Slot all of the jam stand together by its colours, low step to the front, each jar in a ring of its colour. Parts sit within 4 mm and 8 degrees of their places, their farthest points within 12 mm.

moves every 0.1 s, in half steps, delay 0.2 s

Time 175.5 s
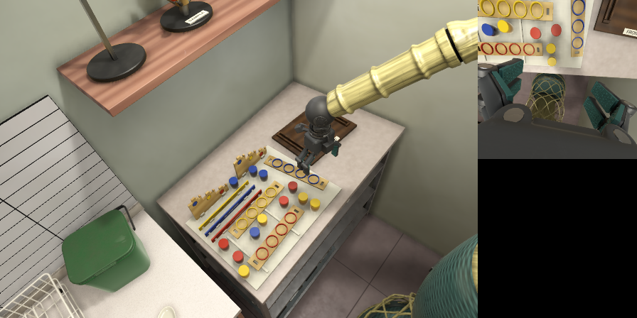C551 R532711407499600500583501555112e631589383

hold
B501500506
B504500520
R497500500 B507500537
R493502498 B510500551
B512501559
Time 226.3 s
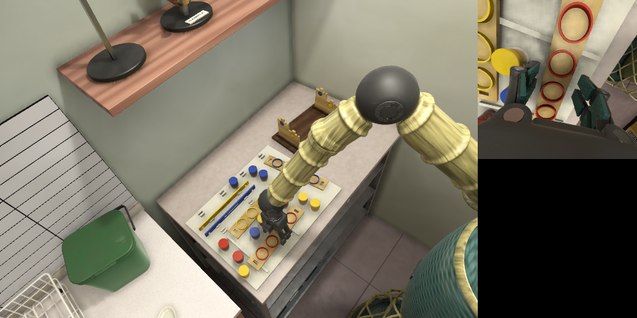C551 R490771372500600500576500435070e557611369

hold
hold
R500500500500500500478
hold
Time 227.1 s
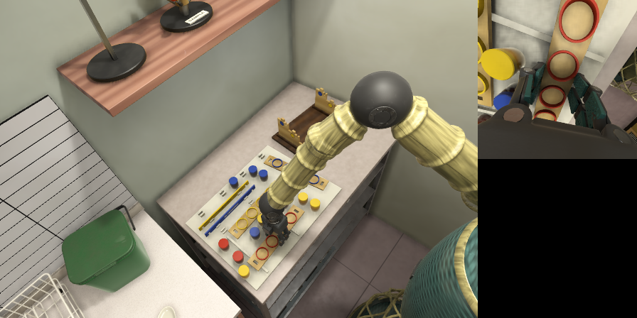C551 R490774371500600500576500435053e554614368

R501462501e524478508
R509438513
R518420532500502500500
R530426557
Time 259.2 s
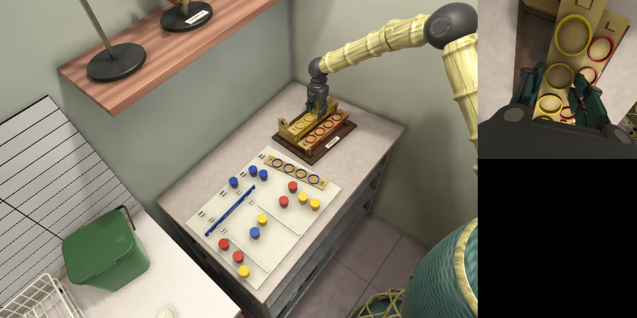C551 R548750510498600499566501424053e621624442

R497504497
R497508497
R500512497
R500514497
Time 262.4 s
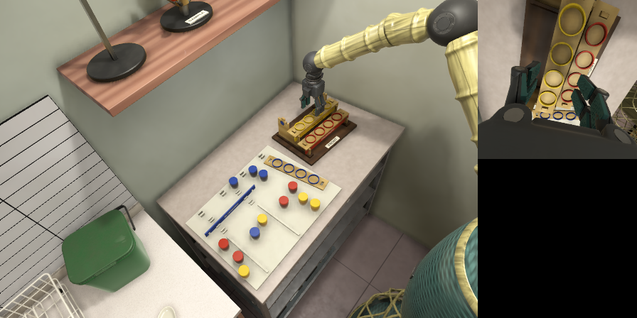C551 R541738502499600500565500424068e617616434

R425504422500498500469e448492469
R426508421e448496469
R425512422499498501500e446498470
R425512425499498501500e443500470
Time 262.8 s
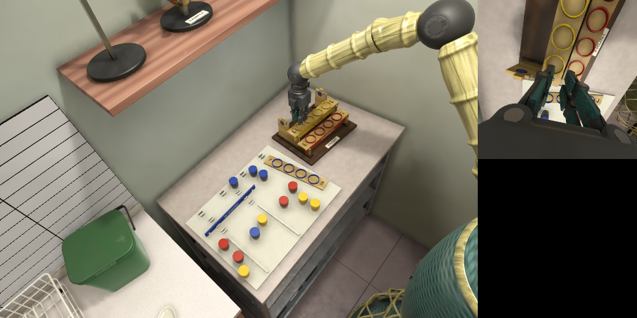C551 R524736485500600500567500426022e606613426

R426512424e445502469
R425512422500498500500e445504466
R425510422e444506465
R426512424500498500500e444508465
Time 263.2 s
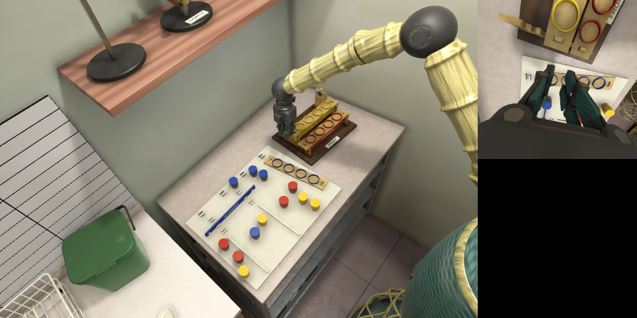C551 R508739469500600500568500427021e594613419

R426512424e444510465
R423512424499498501500
R426512424
R426512424501498501500
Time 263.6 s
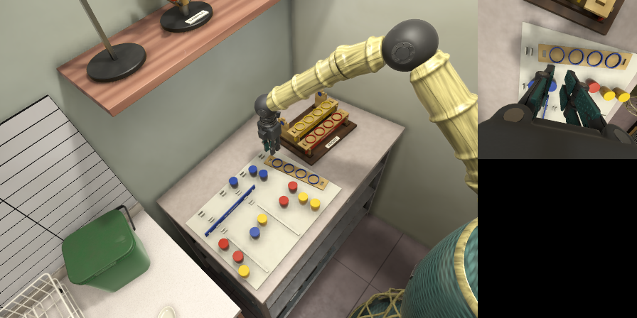C551 R491742451500600500569500427021e581614411

R426512424501496501500e447518462
R426512424e451522466
R425512425499498501500e448526463
R426514424e448528461
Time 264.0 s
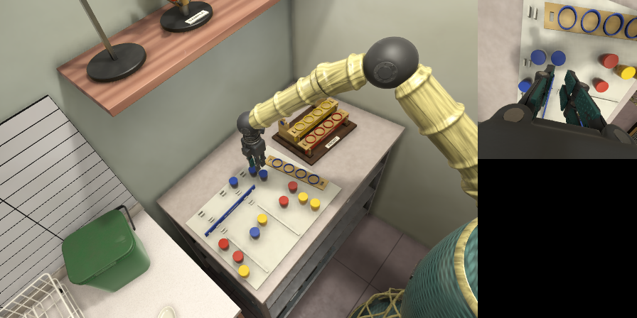C551 R475744434500600500570500429021e568618401

R426518424500498500500e447530459
R427524425e445536460
R431532430499498501500
R441542440
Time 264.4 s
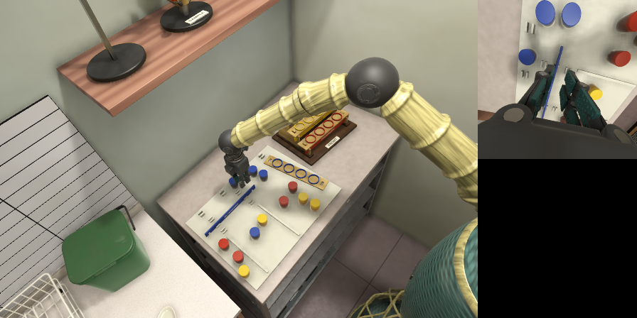C551 R459748418500600500571500430021e556624392

R457548458501498501500
R476550473
R491540487
R499526499
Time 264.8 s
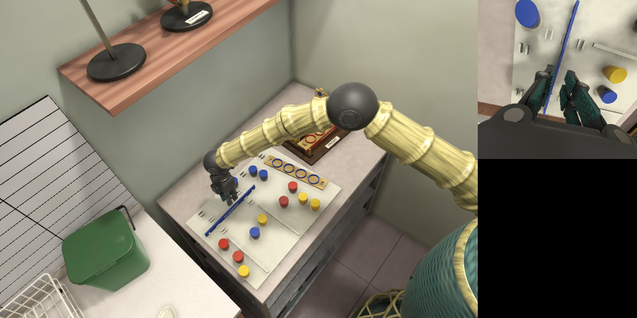C551 R446757405500600500572500431021e545634385

R501514501
hold
hold
R500500500
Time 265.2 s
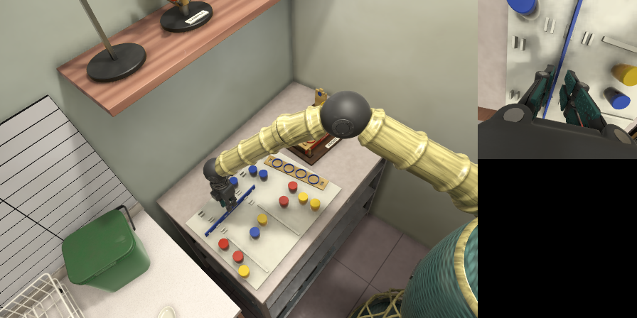C551 R445763403500600500572500431021e542637384

hold
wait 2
R500508500
R500520500
R500532500e494520511
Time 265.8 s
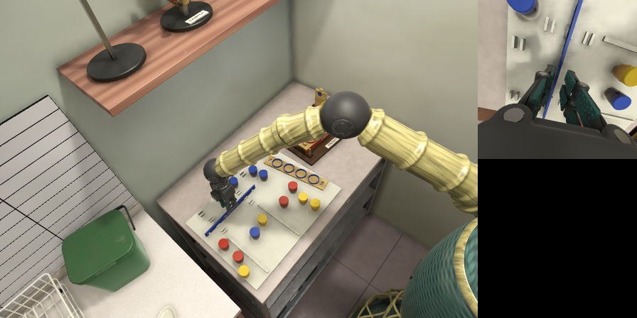C551 R445764403500600500572500431021e542638384

R500536500e492522512
R500534500e491520505
R500526500
R501512499
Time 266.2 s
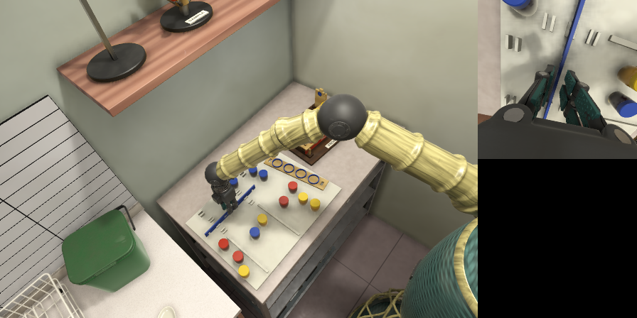C551 R445770403500600500572500431021e541641386

R501502499
hold
R500500500500500500478
hold
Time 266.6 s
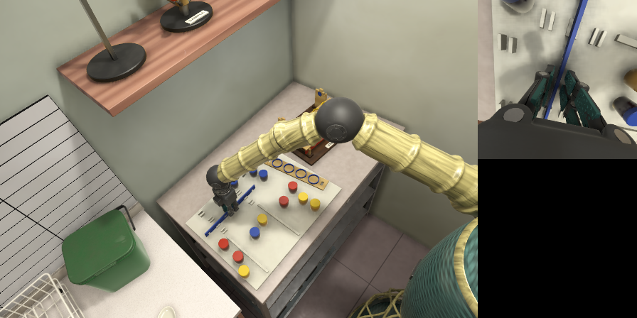C551 R445773403500600500572500431021e540643386

hold
hold
hold
hold
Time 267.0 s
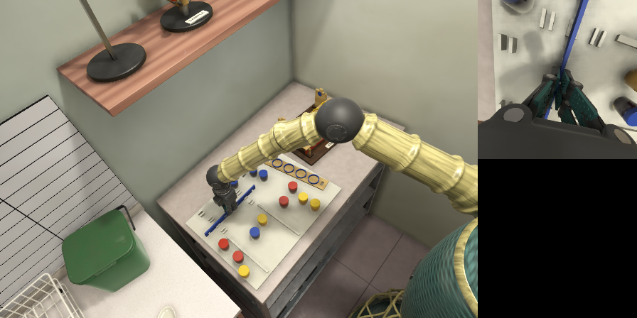C551 R445773403500600500572500431005e540643386

R500482500
R501462501
R509434510
R521418524501500501500
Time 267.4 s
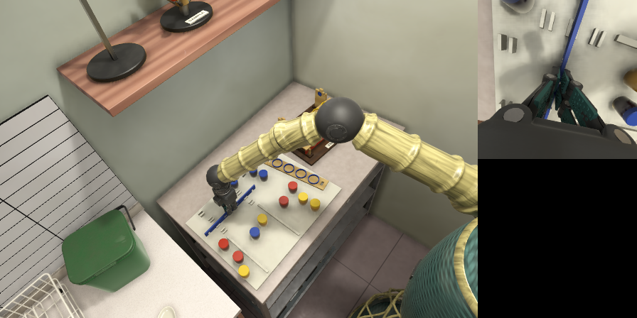C551 R445772403500600500572500431004e540643386

R536418543501502501500
R552434561501502501500e555444531
R561450571501502501500e559450541
R565460576503502503500e556456538
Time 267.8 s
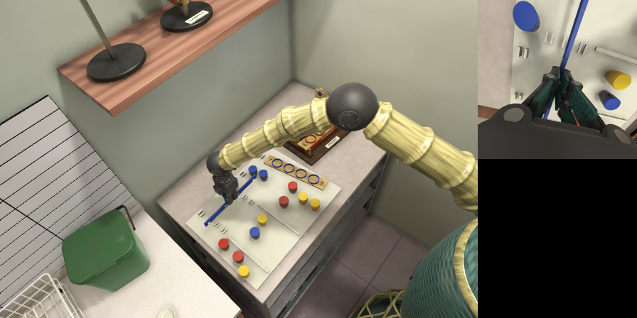C551 R449756409499600501572502431004e547631386

R565466576503502503500e556462535
R567472577501502501500e555468537
R568478581503502500500e552472537
R568480581504502502500e555474537
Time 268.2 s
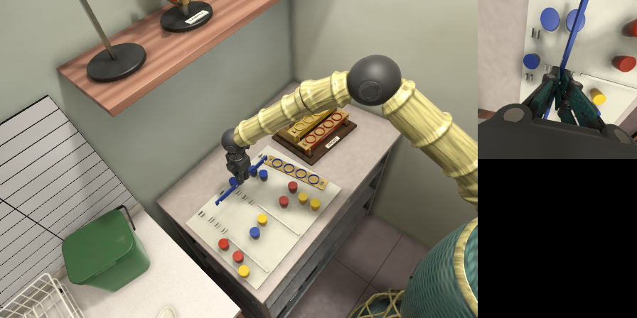C551 R463747425496600503571505430004e560621395

R570480580504502502500e555478537
R568480579503502503500
R568478579503502503500
R568480579504502502500
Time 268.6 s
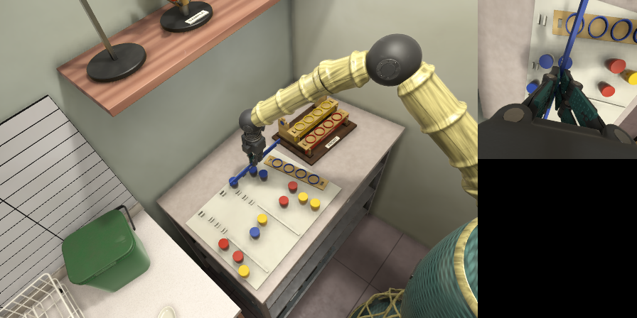C551 R478742443494600505570507429004e573615404

R567480580504504502500e555488534
R568480579
R570480580503502500500
R567480580504502502500
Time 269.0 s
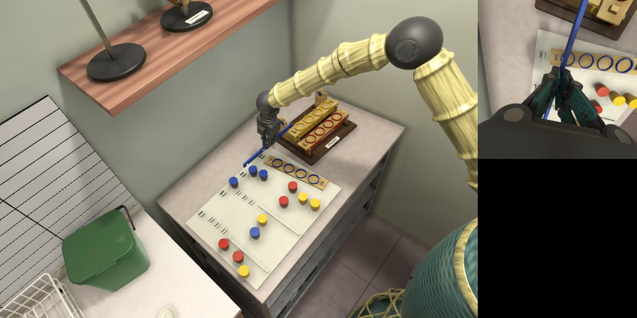C551 R493738461492599507568511428004e585612411

R567480580504502502500e558496534
R568480579503502503500e562498536
R570480580503502503500e559498533
R568480581504502502500e557500530
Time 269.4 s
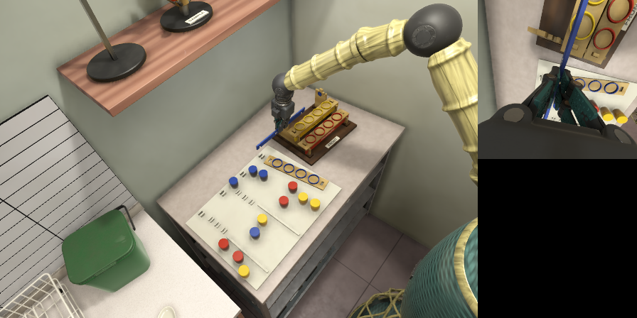C551 R508733478491599509567513427004e598610419

R567482580504502502500e554504530
R567488577504502502500e552508528
R567498577504502502500e548514529
R563512573503502503500e541520530
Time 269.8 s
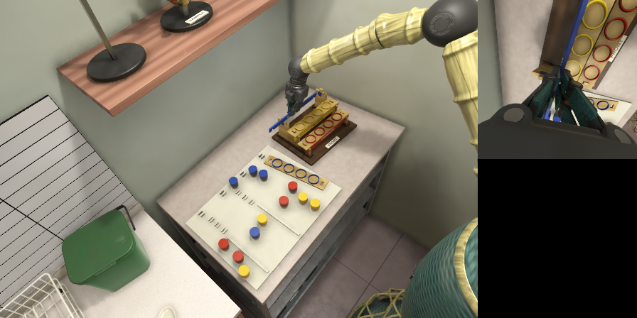C551 R523729497489599512566516426004e611611426

R545530553e525522528
R528540534503502500500e509522525
R512536513
R503526500
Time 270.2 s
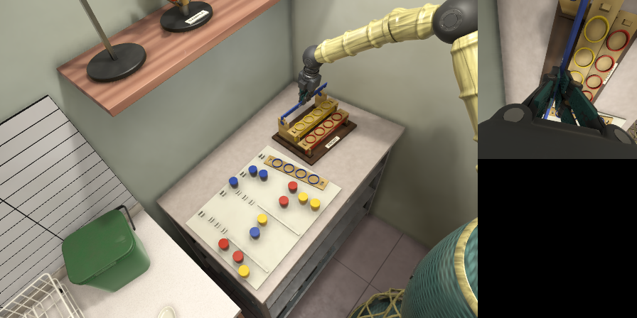C551 R536732512487598513564518426004e619615433

R500514497
R499506499
hold
hold
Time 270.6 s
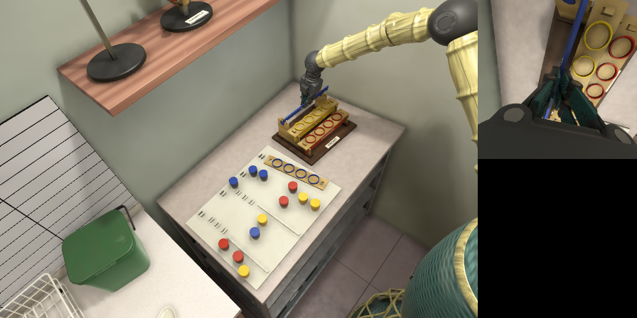C551 R537738514487598514564519426004e619618436

hold
hold
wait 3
R501500499504500499500
R501502499506500497500
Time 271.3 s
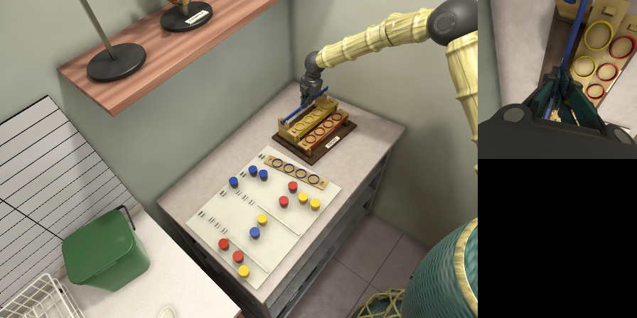C551 R537739514487598514564519426004e618618436

R501504499504500496500
R499506499
R499506499
R499506499
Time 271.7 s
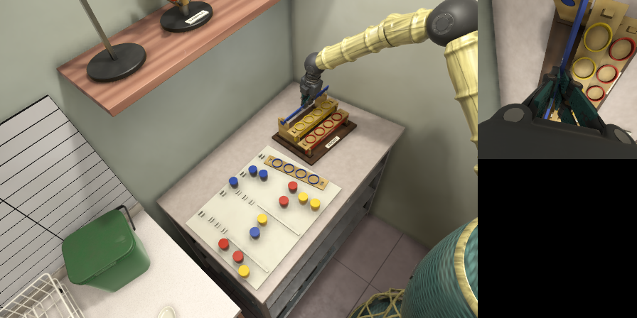C551 R538739514489598517564520426004e616617434

hold
R497502497
R496502496
R497504497500500500500
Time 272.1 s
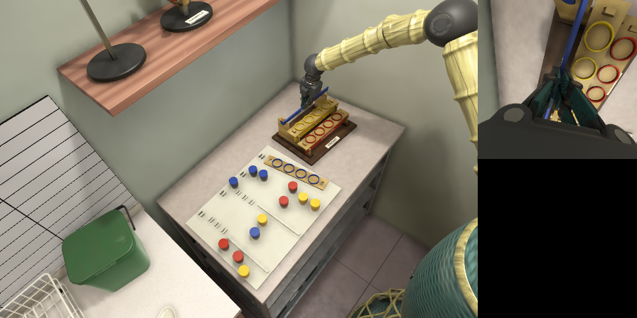C551 R538740514489598517564520426004e616617435

R499506499
R499506499500500500500
hold
hold
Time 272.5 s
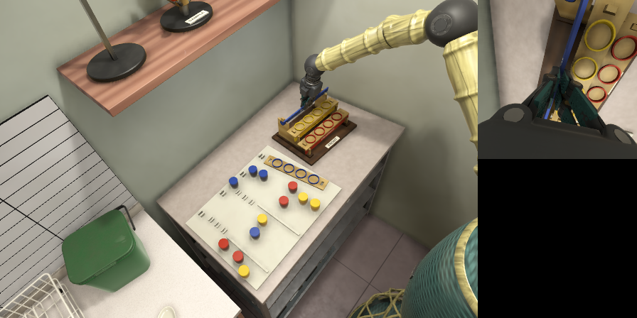C551 R537741514488598516564520426004e616618435

R500500497
hold
hold
R499508499
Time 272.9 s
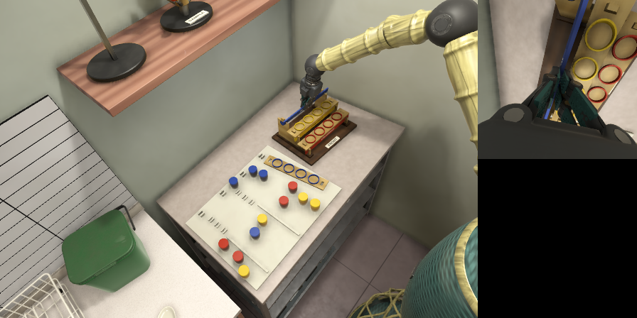C551 R537741514487598516564521426004e617618435

R500514500499500499500
R500518500
R500518500499500496500
R499518499493500490500
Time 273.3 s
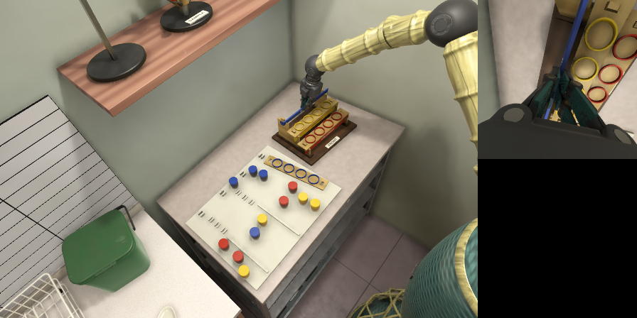C551 R537742514487598515563520425004e617619436

R497516500485498484500
R496516498480500483500e479542524
R500516503481500482500
R499516499486500491500
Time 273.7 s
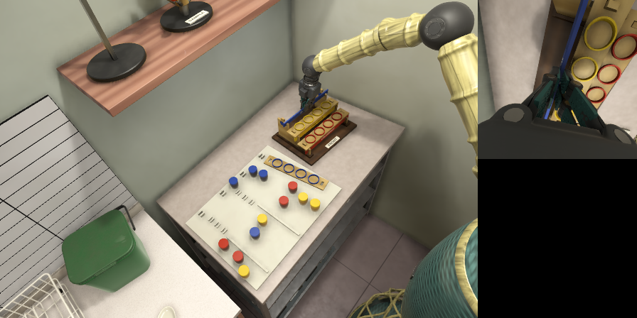C551 R537744514492599510565513425004e614622438

R500514500
R503516500
R504518502
R501518499
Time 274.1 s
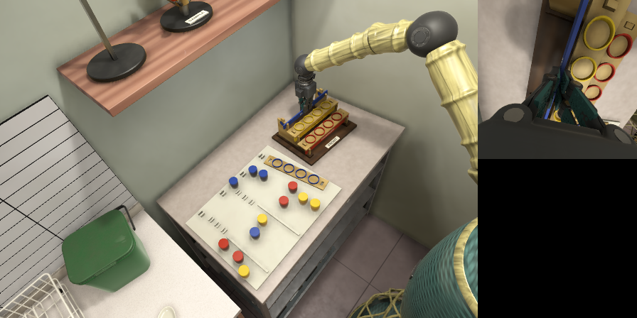C551 R536746514501600502565501424004e610628440

R500518497
R501510499
R503500500
R501498499
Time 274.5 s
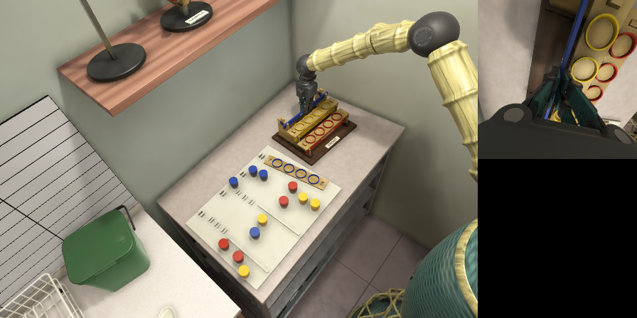C551 R537747514499600501565501424004e611629442

hold
hold
hold
hold
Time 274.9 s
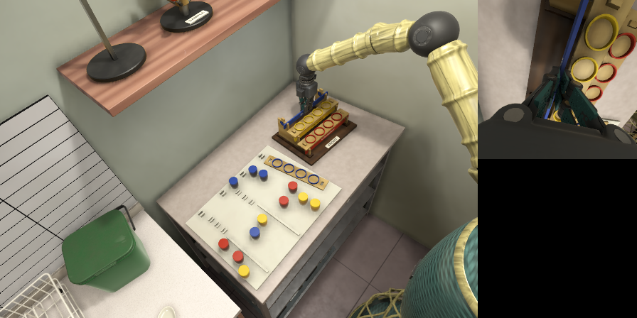C551 R537747514499600500565501424004e611628441

R501500499501500499510
R501500499501500499507
R499498499
hold
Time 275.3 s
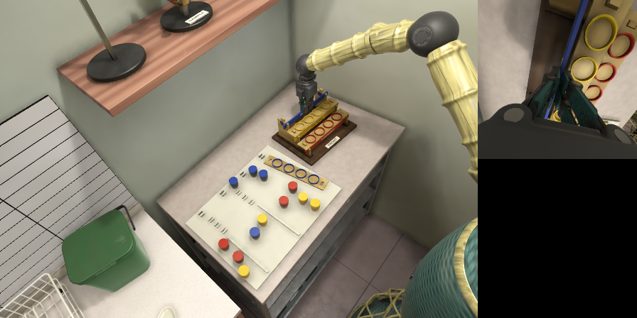C551 R537747514500600501565501424010e610628441

R499496499
R500480500
R499462496500502500500
R491450475500512500500
